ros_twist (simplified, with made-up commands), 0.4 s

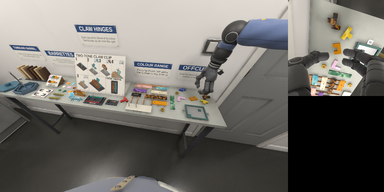R 721 -304 92, 1 7 -100, -99 -17 -2, 35, tips 0 -30 159, 15 28 160, -15 28 160. Base. Camera 138 6 541, 71 11 -69, 15 -99 0

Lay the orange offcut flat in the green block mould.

twist: {linear: {x: 0.003, y: 0.002, z: -0.036}, angular: {x: -0.17, y: 0.05, z: 0.41}}
gripper: {position: 0.035}
thumb: {thumb_x: 0.000, thumb_y: 0.000, thumb_z: 0.000}
index: {index_x: 0.000, index_y: 0.000, index_z: 0.000}
middle: {middle_x: 0.000, middle_y: 0.000, middle_z: 0.000}
cmd_vel: {linear: {x: 0.000, y: 0.000}, angular: {z: 0.000}}
